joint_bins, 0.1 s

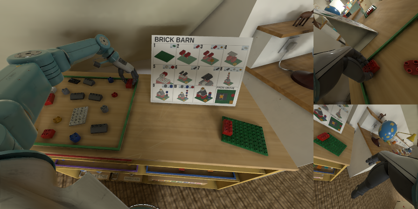R joints 19 82 26 138 78 -88 44, 455 -355 199, 0 0 -100, 100 0 0, 96, tips 15 -12 123, 21 106 124, 4 106 125. L joints 93 61 -80 52 123 -73 -80, 608 462 26, 0 0 -100, -46 89 0, 25, tips 15 -28 124, 21 -68 125, 4 -68 125. Torso joints 111. Base. Head 32 49. Camera 230 41 456, 56 35 -76, 53 -85 0

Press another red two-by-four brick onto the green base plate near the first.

128 128 128 128 128 128 128 255 128 128 128 128 128 128 128 128 128 131 130 129 131 126 126 131 28 128 128 128 128 128 128 128 128 128 128 128 128 128 128 128
